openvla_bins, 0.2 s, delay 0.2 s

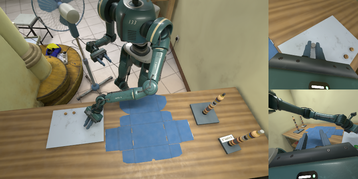R -189 -186 978, 67 63 -40, -75 55 -38, 42. L -303 234 913, -52 82 23, -75 -57 34, 16. Base. Camera 967, 1 -54 -84

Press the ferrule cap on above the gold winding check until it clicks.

128 128 128 128 128 128 98 137 113 94 127 121 118 16 128 128 128
